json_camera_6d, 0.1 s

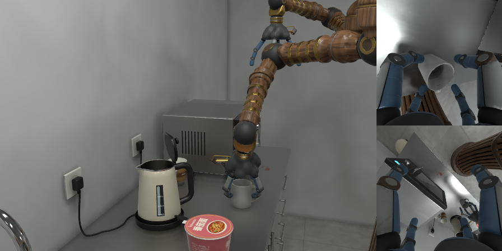R 415 -301 1728, 2 97 23, -33 22 -92, 195, tips 0 -110 179, 109 0 179, 0 109 179, -109 0 179. L 208 231 1409, 6 73 68, -66 -48 57, 106, tips 0 63 179, 63 0 179, 0 -63 179, -63 0 179. Camera 644, -2 -97 -23
{"right": {"position": [0.415, -0.301, 1.728], "rotation": [0.943, 0.060, -0.328, -0.333, 0.223, -0.916], "gripper": 0.195, "thumb": [0.000, -0.110, 0.179], "index": [0.109, 0.000, 0.179], "middle": [0.000, 0.109, 0.179], "ring": [-0.109, 0.000, 0.179]}, "left": {"position": [0.208, 0.231, 1.409], "rotation": [-0.745, 0.487, -0.455, -0.664, -0.484, 0.570], "gripper": 0.106, "thumb": [0.000, 0.063, 0.179], "index": [0.063, 0.000, 0.179], "middle": [0.000, -0.063, 0.179], "ring": [-0.063, 0.000, 0.179]}}

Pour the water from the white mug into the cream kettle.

{"right": {"position": [0.415, -0.301, 1.727], "rotation": [0.943, 0.061, -0.328, -0.333, 0.224, -0.916], "gripper": 0.195, "thumb": [0.000, -0.110, 0.179], "index": [0.109, 0.000, 0.179], "middle": [0.000, 0.109, 0.179], "ring": [-0.109, 0.000, 0.179]}, "left": {"position": [0.208, 0.248, 1.413], "rotation": [-0.746, 0.483, -0.458, -0.664, -0.486, 0.568], "gripper": 0.097, "thumb": [0.000, 0.056, 0.178], "index": [0.053, 0.000, 0.177], "middle": [0.000, -0.054, 0.177], "ring": [-0.053, 0.000, 0.177]}}
